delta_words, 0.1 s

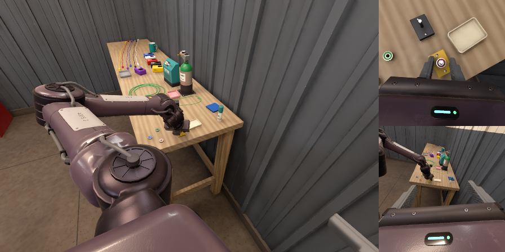R 211 171 82, -32 17 93, 88 -32 35, 110. L -49 549 627, 7 81 58, 99 0 -11, 33. Camera 574, 0 64 77, 100 0 0

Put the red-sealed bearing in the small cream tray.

R right 0 tipaway 0 L up 1 tipaway 0 close 33
